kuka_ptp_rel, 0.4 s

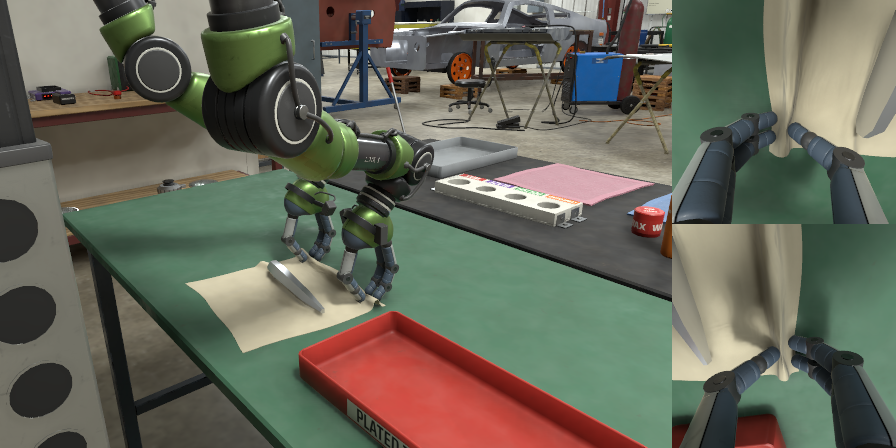R joints -10 3 73 16 -114 24, 383 -140 17, -1 1 -100, 98 -22 -2, 10, tips 0 -13 145, 12 13 146, -12 15 146. L joints -24 16 56 8 -112 11, 424 55 17, -1 0 -100, -98 21 1, 12, tips 0 13 145, 12 -16 146, -12 -16 146. Torso joints 811. Base. Camera -230 -706 450, 65 68 -35, 72 -70 -2

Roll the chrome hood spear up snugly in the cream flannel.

R: PTP_REL {A1 -0.32, A2 -0.76, A3 0.88, A4 0.22, A5 -0.04, A6 0.36}
R: GRIP(0.0)
R: SET_thumb({thumb_x 0.0, thumb_y 4.4, thumb_z 0.0})
R: SET_index({index_x 0.0, index_y -5.0, index_z -0.7})
R: SET_middle({middle_x 0.0, middle_y -5.2, middle_z -0.9})
L: PTP_REL {A1 -0.13, A2 -0.70, A3 0.95, A4 0.10, A5 -0.24, A6 0.17}
L: GRIP(0.0)
L: SET_thumb({thumb_x 0.0, thumb_y -5.2, thumb_z -0.3})
L: SET_index({index_x 0.0, index_y 3.5, index_z -0.1})
L: SET_middle({middle_x 0.0, middle_y 4.5, middle_z 0.0})
